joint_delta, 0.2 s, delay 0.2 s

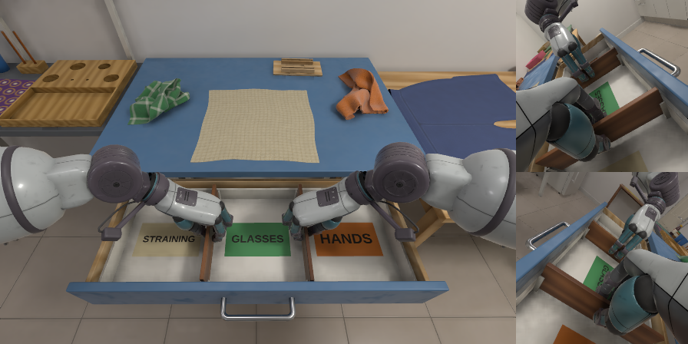R joints 88 63 -79 129 84 -46 -34, 504 -110 57, 8 7 -99, 0 100 7, 2, tips 20 46 153, 33 68 154, 8 69 154. L joints 95 64 -88 127 87 -42 -33, 505 114 48, 4 -8 -100, -4 100 -8, 2, tips 21 -48 153, 34 -70 154, 10 -71 154. Torso joints 380. Base. Head 0 50. Camera 231 0 599, 64 0 -77, 0 -100 0

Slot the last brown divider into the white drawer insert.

R489497496490495507491498t504525490i497487495m500488494 L494491494494473497512498t503477492i497511496m498511495 B500500500 E500500
